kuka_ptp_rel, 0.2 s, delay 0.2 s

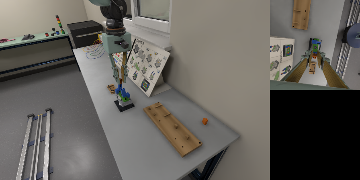R joints -16 52 82 1 49 105, 881 256 177, -6 0 -100, -100 -2 6, 21. Torso joints 167. Base. Camera 695 -370 557, 32 75 -58, 89 -44 -8

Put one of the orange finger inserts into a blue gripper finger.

PTP_REL {A1 0.02, A2 0.33, A3 0.00, A4 0.01, A5 -0.32, A6 -0.02}
GRIP(12.4)
